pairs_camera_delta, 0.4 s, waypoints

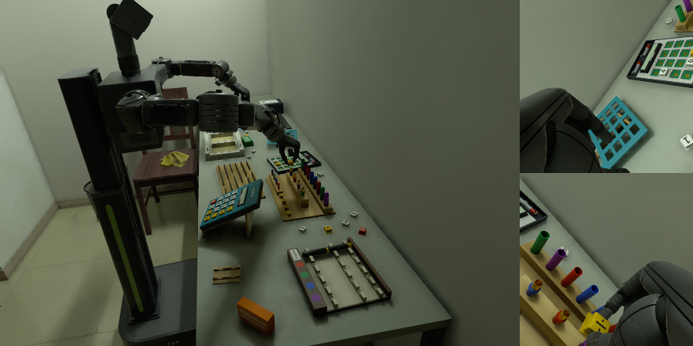R 106 -43 1172, 6 89 45, 95 -20 25, 5, tips 12 27 104, 13 54 105, 5 37 56, -8 35 50, -18 34 46. L -79 -312 1575, 6 89 45, -98 -3 20, 17, tips 13 -18 105, 13 -60 106, 5 -37 62, -8 -34 56, -18 -33 50. Base. Camera 640, -7 -89 -45

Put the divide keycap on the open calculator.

R: position x=+0 y=+0 z=-1 rotation rx=+0.1 ry=+0.1 rz=+0.0 grip=-5 thumb thumb_x=+1 thumb_y=+7 thumb_z=-2 index index_x=+1 index_y=-7 index_z=-2 middle middle_x=+0 middle_y=+0 middle_z=+1 ring ring_x=+0 ring_y=+0 ring_z=+0 little little_x=+0 little_y=+0 little_z=+0 | L: position x=-1 y=+0 z=-1 rotation rx=+0.0 ry=+0.1 rz=+0.0 grip=-1 thumb thumb_x=+0 thumb_y=+0 thumb_z=+0 index index_x=+0 index_y=+1 index_z=+0 middle middle_x=+0 middle_y=+0 middle_z=+0 little little_x=+0 little_y=+0 little_z=+0 | base forward=+7 left=+96 turn_left=+5.3
